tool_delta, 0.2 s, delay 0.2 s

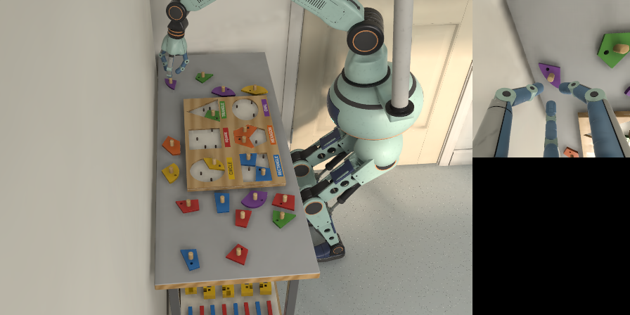R -225 1135 1720, -17 99 -1, 78 13 -61, 29, tips 0 -23 146, 20 11 146, -20 11 146. Base. Camera 1952, 1 67 74, 100 -1 0

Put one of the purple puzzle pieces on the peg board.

R508494532500499500493t500503499i497498500m503498500 B500500500
